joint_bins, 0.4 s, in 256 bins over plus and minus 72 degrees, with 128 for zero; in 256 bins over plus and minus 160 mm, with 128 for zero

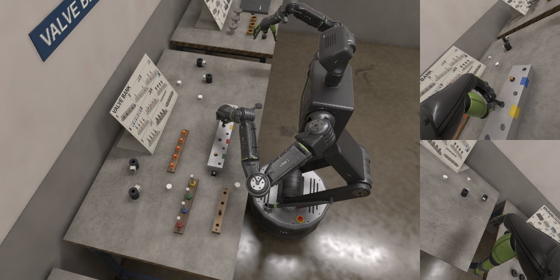R joints 108 105 -78 118 -89 83 -167, 334 -472 218, -1 0 -100, 100 0 -1, 96, tips 15 -12 123, 23 106 124, 6 106 125, -10 40 66, -21 39 60. L joints 59 48 -58 128 51 -67 34, 444 79 104, 18 -13 -98, -75 63 -22, 3, tips 15 -37 124, 24 -56 125, 6 -54 125, -10 -42 57, -21 -41 52. Torso joints 350. Base. Camera 281 1034 1212, 15 -59 -80, -97 -24 -1

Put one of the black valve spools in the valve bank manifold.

128 128 128 128 128 128 128 255 128 128 128 128 128 128 128 128 128 128 128 128 128 128 128 125 129 127 130 124 131 129 0 128 128 128 128 128 128 128 128 128 128 128 128 128 128 128 128 128 128 128
